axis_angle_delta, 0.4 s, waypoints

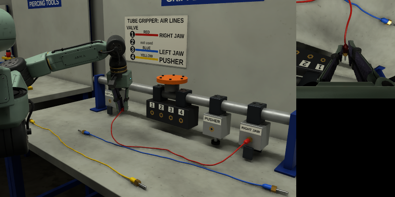R 723 112 941, 18 9 -98, -43 90 0, 13. Base. Camera -12 -702 1263, 71 65 -26, 68 -74 0

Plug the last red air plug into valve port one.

position: 2.6 -4.2 -1.9; rotation: 0.03 -0.11 -0.99 21.5; gripper: 0.0
base: 0.0 0.0 0.0
